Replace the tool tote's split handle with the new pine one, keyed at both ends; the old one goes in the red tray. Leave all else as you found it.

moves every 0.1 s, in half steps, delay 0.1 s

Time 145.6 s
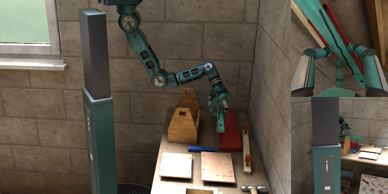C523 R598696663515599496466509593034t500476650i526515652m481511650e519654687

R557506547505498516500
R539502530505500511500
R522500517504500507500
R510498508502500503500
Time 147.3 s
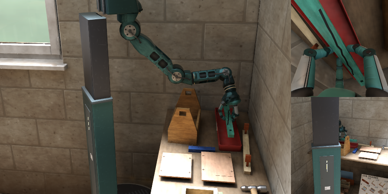C523 R611711675502600500464501593034t500476650i526515652m481511650e537652691

R498516501e502532499
hold
hold
hold
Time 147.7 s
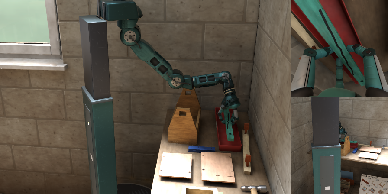C523 R611715675503600500464501593034t500476650i526515652m481511650e537658691

hold
R502510499501500502500
R503520498502498503500
R505530497502498503500
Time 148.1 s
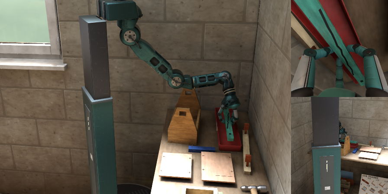C523 R611716675502600500464500593034t500476650i526515652m481511650e538658691

R503536498
R502538499
R500534500500498500500
R500524500
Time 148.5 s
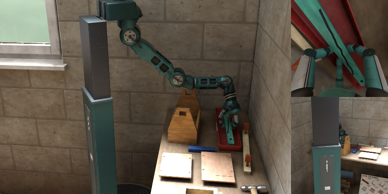C523 R612723674500600501463499593034t500476650i526515652m481511650e540656690

R500516500500500500500m507496497
R500508500t500501500i490494497m503498499
Rt500494501i498499499m495503501
Rt500490502i503502500m490506502
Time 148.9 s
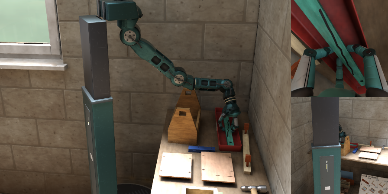C523 R612727674500600501463499593035t500476650i526515652m481511650e541654690

Rt500490502m490506502
Rt500493502i503502501m491505502
Rt500498501m497502501
Rt500499500
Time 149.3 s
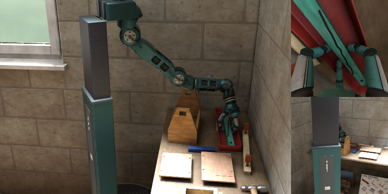C523 R612727674500600501463499593051t500466653i529517652m471517652e541654690

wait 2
R500490500
R502478499i500500499
R509464492499500498500
R517456482499500494500t500503500i497498500m503498500
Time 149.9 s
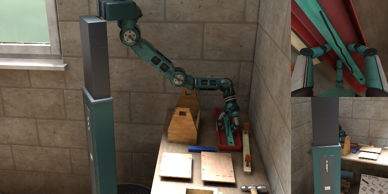C523 R612725674500600501463499593053t500465653i530517653m470517653e540655690

R524450474497502483500t500509500i492495500m508496500
R526452470495506473500t500502499i499499500m503498499
R534448468493510469500t500506498i493496498m508496497
R542444465493510474500t500504500i497498500m503498500
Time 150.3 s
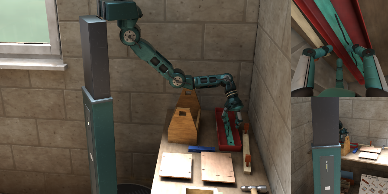C523 R617715669511599499465505593042t500471652i525514652m475515653e538657689

R546454468496510481500t500503501
R544472473t500502501i498499501m502499501
R535488484499504498500t500502499i497498499m503498499
R523494491t500507498i491495497m509495497
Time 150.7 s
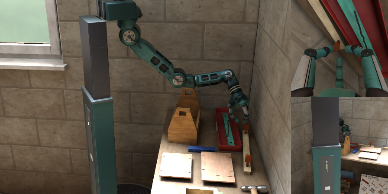C523 R626706663524597495472512595035t500474652i522513652m478513652e541654687

R511498495t500501500i499499500m501499500
R505498497t500504499i495497498m505497498
Rt500498501i504502502m496502502
hold
